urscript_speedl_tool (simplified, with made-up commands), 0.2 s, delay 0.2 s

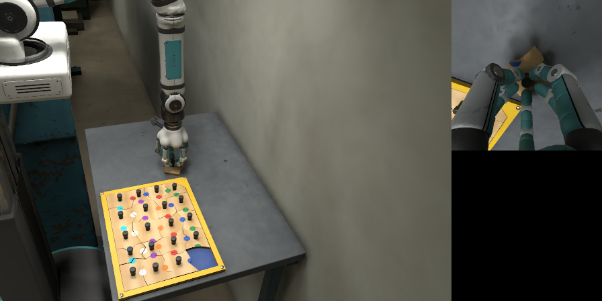R -115 873 1040, 0 100 0, 100 0 -9, 24, tips 0 -19 147, 19 -6 147, 12 16 146, -12 17 146, -20 -6 147. Base. Camera 1751, 5 62 79, 100 -9 0

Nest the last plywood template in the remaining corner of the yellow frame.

speedl(in_tool([0.000, 0.000, 0.000, 0.00, 0.00, 0.00]), a=5)
rq_move(255)
set_thumb([0.000, 0.010, 0.000])
set_index([-0.009, 0.003, 0.000])
set_middle([-0.004, -0.006, 0.000])
set_ring([0.009, -0.015, 0.001])
set_little([0.018, 0.004, 0.001])
set_base([0.000, 0.000, 0.00])
